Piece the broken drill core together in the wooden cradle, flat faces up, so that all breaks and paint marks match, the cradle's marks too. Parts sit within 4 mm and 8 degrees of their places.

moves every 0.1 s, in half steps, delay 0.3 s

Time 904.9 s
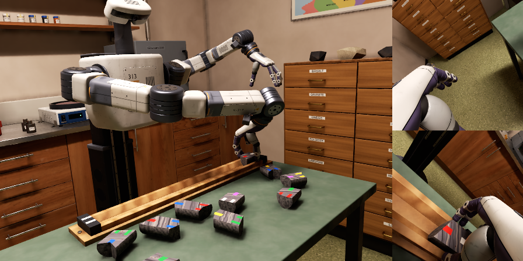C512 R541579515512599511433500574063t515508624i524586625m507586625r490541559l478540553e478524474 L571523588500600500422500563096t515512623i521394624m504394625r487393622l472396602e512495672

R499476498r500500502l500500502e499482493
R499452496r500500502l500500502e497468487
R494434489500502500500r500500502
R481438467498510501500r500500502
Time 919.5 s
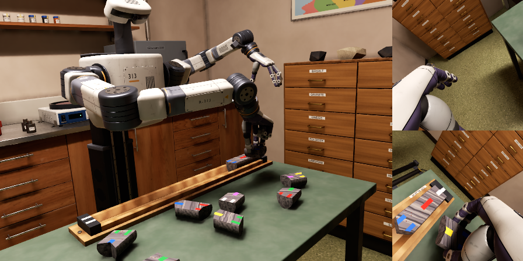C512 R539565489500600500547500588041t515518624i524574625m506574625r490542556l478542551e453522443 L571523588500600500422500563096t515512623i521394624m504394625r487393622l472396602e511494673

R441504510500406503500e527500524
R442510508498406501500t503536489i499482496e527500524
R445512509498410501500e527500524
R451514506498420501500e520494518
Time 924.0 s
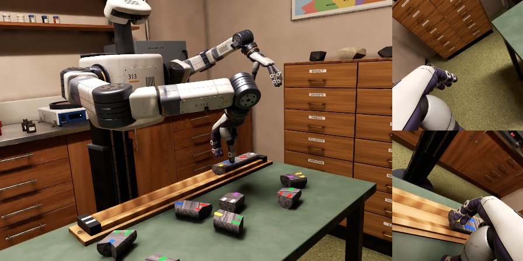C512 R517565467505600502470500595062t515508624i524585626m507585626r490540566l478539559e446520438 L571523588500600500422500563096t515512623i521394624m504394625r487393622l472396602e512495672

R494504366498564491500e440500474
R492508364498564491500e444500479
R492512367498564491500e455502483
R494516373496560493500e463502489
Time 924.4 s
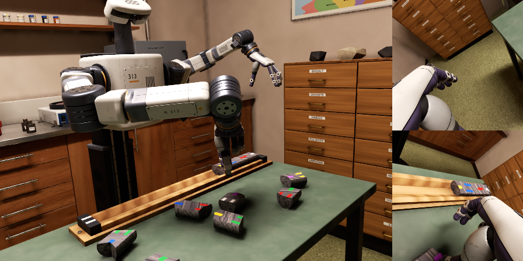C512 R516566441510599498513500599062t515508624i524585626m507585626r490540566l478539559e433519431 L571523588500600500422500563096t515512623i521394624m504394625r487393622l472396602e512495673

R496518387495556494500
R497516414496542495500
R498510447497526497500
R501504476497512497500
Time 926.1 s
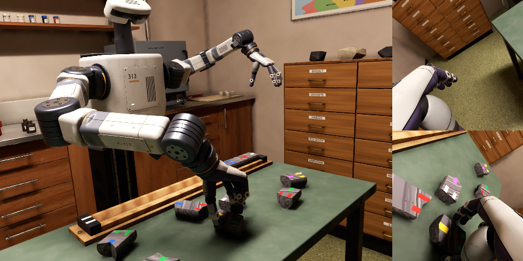C512 R512581411513599489562500579062t515508624i524585626m507585626r490540566l478539559e422526429 L571523588500600500422500563096t515512623i521394624m504394625r487393622l472396602e512494673

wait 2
Rt500513501i500489500m500488500
hold
Rt500512500i500488500m500487500
Rt500499500i500499500m500499500
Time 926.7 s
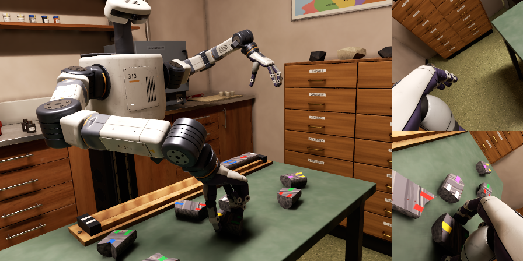C512 R512582411513599489562500579061t515509624i524585626m507585626r490540566l478539559e422526429 L571523588500600500422500563096t515512623i521394624m504394625r487393622l472396602e512494672

Rt501515496i499493498m499492497r500500499l501500499
Rt503533490i498485496m499485494r500500497l501500497
Rt504545483i498478494m499479492
Rt504543484r500500497l501500497
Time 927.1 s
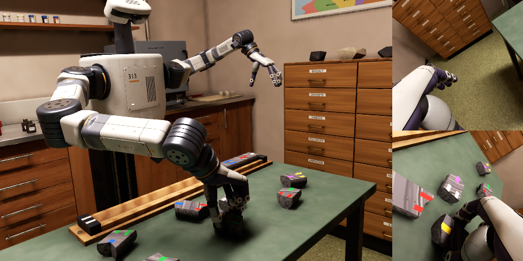C512 R513582411513599489562500579045t515516625i524576626m507576626r490540566l478539559e422526429 L571523588500600500422500563096t515512623i521394624m504394625r487393622l472396602e512494673

R500492500t504544483i498476494m499477492r500500497l501500497
R500480500
R501454502r500500497l500500498e491474495
R499424506502502499500t503543483i498477494m500478492r499500497l500500498e487460490
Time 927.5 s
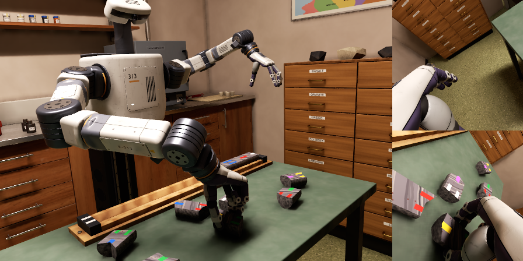C512 R512582411513599489562500579041t516519624i524575625m506575625r491540562l479539556e422526429 L571523588500600500422500563096t515512623i521394624m504394625r487393622l472396602e512494673

R498414520502512499500t503541485i498479495m500480493l500501498
R496430542500528500500t502538486i499480495m500481493r500501498
R495460566498546501500t503536488i498481496m499482494l500501499
R493482583500558500500t502535489i498482496r500501499l500501499
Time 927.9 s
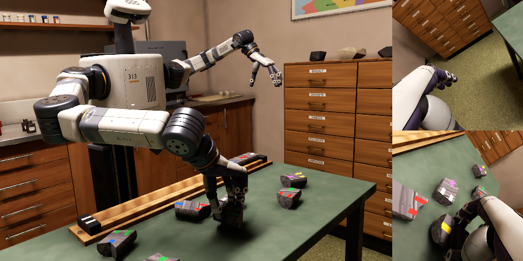C512 R513573411514599490562500578041t515519624i523574625m506574625r490540559l479539553e419521428 L571523587500600500422500563096t515512623i521394624m504394625r487393622l472396602e512494673

R492494594500564500500t502533490i498483496m499483495r499501499
R493498599502566499500t502532491i499484496m499484495l500501499
R494498600502566499500t502531491r500501499
R494498598502564499500r500501499
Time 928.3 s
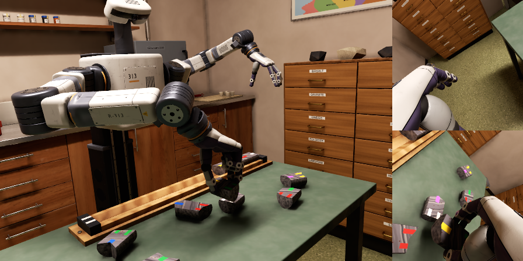C512 R511566423509598485583501556041t515518624i523575626m506574625r490541557l479541552e407517426 L571523588500600500422500563096t515512623i521394624m504394625r487393622l472396602e512494673

R494498598502566499500t502532490
R496498599500568500500t503535489i498482496m500482494r500501499
R495500608500576500500t503537487i498481495m500481493
R495502610500580500500t503538487
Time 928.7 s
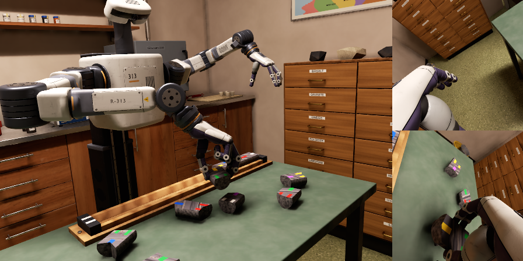C512 R510566442502598483599500516041t515518624i524574625m506574626r490542556l478541551e406514425 L571523588500600500422500563096t515512623i521394624m504394625r487393622l472396602e512494673

R494506613500582500500
R495508610500578500500
R494510600500572500500e635526555
R493510580498558501500e611506551
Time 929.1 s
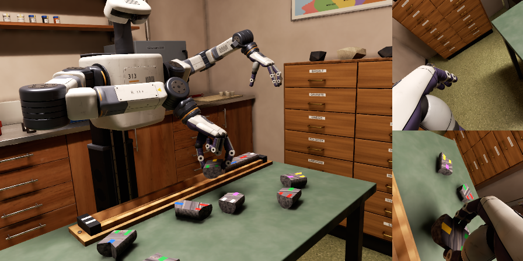C512 R508566462494598484595500468041t515518624i524574625m507574625r490543556l478541551e424518428 L571523588500600500422500563096t515512623i521394624m504394625r487393622l472396602e512494672

R495508553500538503500e576496539
R497504525498520501500t503537488e541488521
Re515492509
R498500501
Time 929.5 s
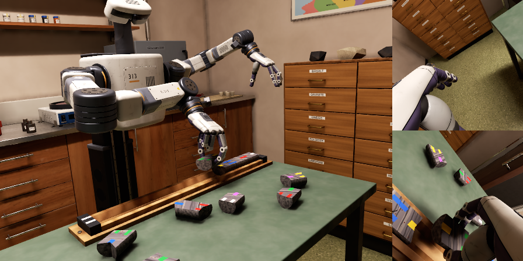C512 R507568480489599487572499431041t515518624i524574625m507574625r490543556l478541551e445520438 L571523588500600500422500563096t515512623i521394624m504394625r487393622l472396602e512495672

R500498500501500502500
Rt503536489i498482496m499482494
hold
R501508502e503492500
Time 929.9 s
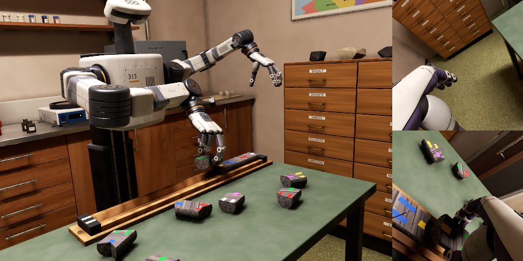C512 R506568482488598487568499427041t515518624i524574625m507574625r490543556l478541551e447519439 L571523588500600500422500563096t515512623i521394624m504394625r487393622l472396602e512495672

R503522500501502502500e507484502
R503536500e505494503
R503542503e504510505
R503538503e504516505
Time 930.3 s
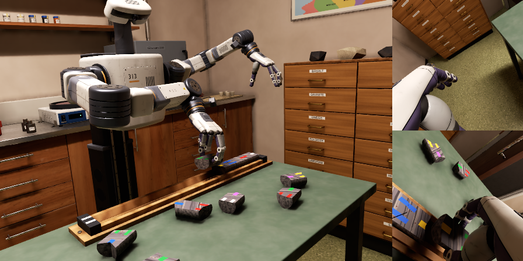C512 R506570483487598488568500427041t515518624i523574625m507574625r490543556l478541551e448518439 L571523588500600500422500563096t515512623i521394624m504394625r487393622l472396602e512495672

R501530504
R505516503
R505510506
R504504505
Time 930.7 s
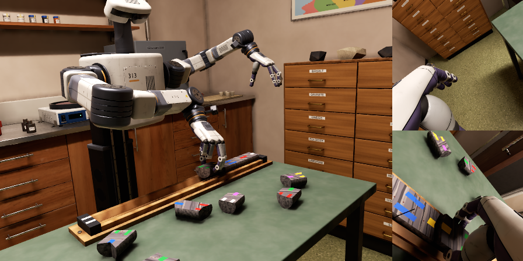C512 R507577483486598489568501426041t515518624i523574625m507574625r490543556l478541551e449520439 L571523588500600500422500563096t515512623i521394624m504394625r487393622l472396602e512495672

hold
hold
R500500500t503530491i499485496m499485495
Rt501513498i499494499m500493498
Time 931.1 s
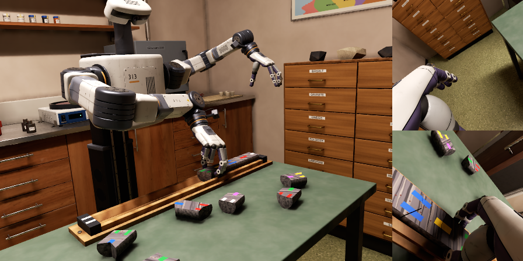C512 R508579484486598488568501426041t515518624i523574625m507574625r490543556l478541551e449521440 L571523588500600500422500563096t515512623i521394624m504394625r487393622l472396602e512495672

Rt500499500i500501500m500501500
R500500500t500497500i500503500m500503500
Rt500496500i500505500m500505500
Rt500489500i500512500m500512500r500500503l500500502
Rt500491500i500509500m500509500r500499504l500499503
Rt500495500i500504500m500504500r500498507l501498506
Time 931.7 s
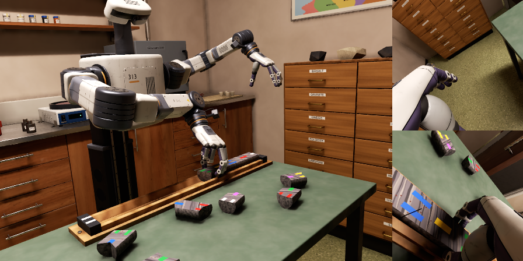C512 R508579484486598488568501426048t515515624i524578625m507578626r490543556l478541551e449521440 L571523588500600500422500563096t515512623i521394624m504394625r487393622l472396602e512495672

Rl500499504
R500492500t500501500r500500504
R500480500499500498500t500501500r500500502l500500502
R499456498t500501500r500500502e502458496
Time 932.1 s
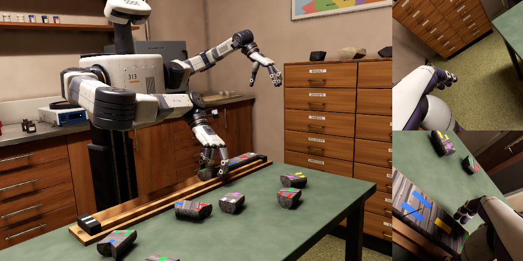C512 R508579484486598488568501426064t515507625i524586626m507586626r490541562l479540556e449521440 L571523588500600500422500563096t515512623i521394624m504394625r487393622l472396602e512495672

R496434493e498434491
R484432471502498499500r500500502l500500502e468434474
R467454447503494497500r500499501e432456458
R449476415505488496500
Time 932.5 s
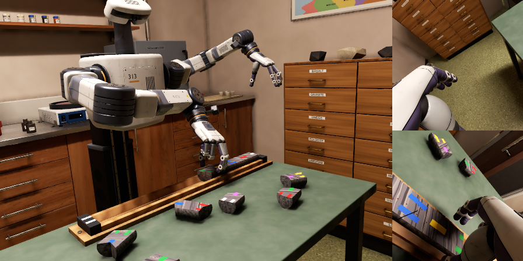C512 R508572483487598488568500426062t515508625i523585626m507585626r490541565l478540558e449514439 L571523588500600500422500563096t515512623i521394624m504394625r487393622l472396602e511494673

R434492391505486496500
R424498379505484496500
R422500376505484496500l501499500
R422500373506482495500
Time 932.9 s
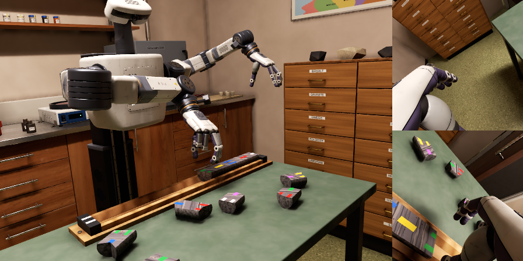C512 R500566469490599490572500431062t515508625i523585626m507585626r490540566l478540559e430509430 L571523588500600500422500563096t515512623i521394624m504394625r487393622l472396602e512495672

R423500374506482495500
R422500373506484495500
R422500373505484496500
R423500371505484496500
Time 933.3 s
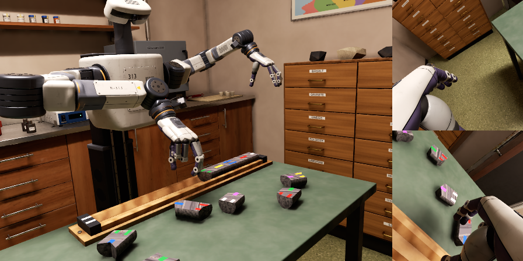C512 R485566446494600493580500440062t515508625i523585626m507585626r490540566l479539560e394509426 L571523588500600500422500563096t515512623i521394624m504394625r487393622l472396602e512495673

R423502371505482496500
R425508373506482495500
R423514374506484495500
R429518382505484496500
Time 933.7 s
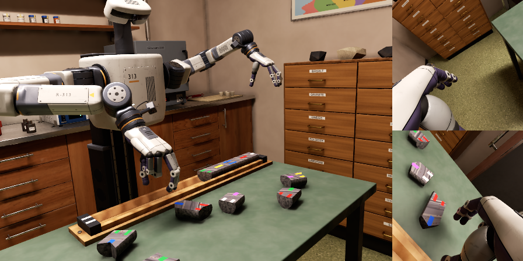C512 R470566421497600496586500449062t515508625i523585626m507585626r490540566l479539560e368509433 L571523588500600500422500563096t515512623i521394624m504394625r487393622l472396602e512495673

R438518396503486497500
R457514429502490499500
R475508456502494499500
R490504485
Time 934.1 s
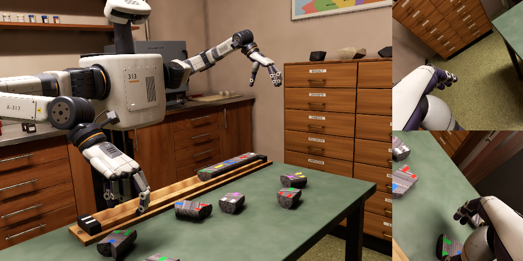C512 R457569399500600500591500458062t515508625i523585626m507585626r490540566l479539560e358510437 L571523588500600500422500563096t515512623i521394624m504394625r487393622l472396602e512495673

hold
hold
R500500500
hold
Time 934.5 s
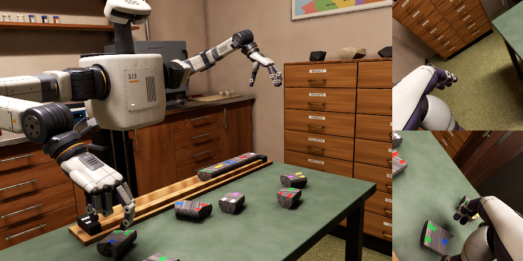C512 R453570394501600500592499460062t515508625i523585626m507585626r490540566l479539560e358510438 L571523588500600500422500563096t515512623i521394624m504394625r487393622l472396602e512495672

R501506502
R504522507
R506540513500498503500
R507552515
R506552513
R504542507
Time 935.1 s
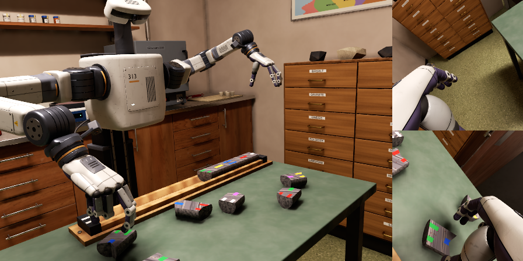C512 R454573395500600500592500460062t515508625i523585626m507585626r490540566l479539560e358510437 L571523588500600500422500563096t515512623i521394624m504394625r487393622l472396602e512495672

R501528504
R500514500
hold
hold
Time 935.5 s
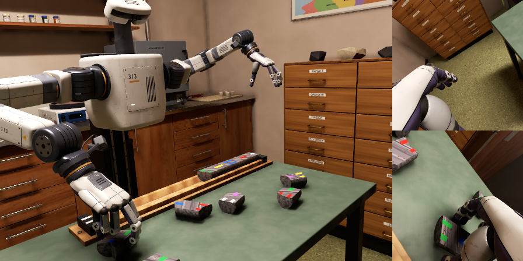C512 R455582396499600500592501461062t515508625i523585626m507585626r490540566l479539560e360511437 L571523588500600500422500563096t515512623i521394624m504394625r487393622l472396602e512495672

hold
Rt500509500i500491500m500490500
Rt500511500i500489500m500488500
Rt500511500i500488500m500488500
Rt500509500i500494500m500498500
Rt500503499i500498499m500497498
